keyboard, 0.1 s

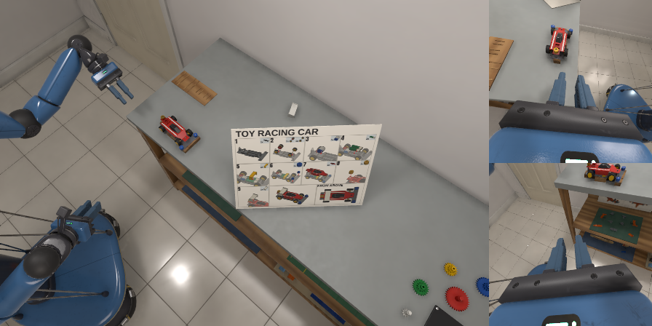R -482 902 285, 12 57 81, 99 -1 -14, 20. L -443 900 691, 61 57 -55, -68 1 -74, 21. Base. Camera 1002, -2 90 43, 100 2 0

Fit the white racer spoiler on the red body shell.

B 10 -2 -0.4
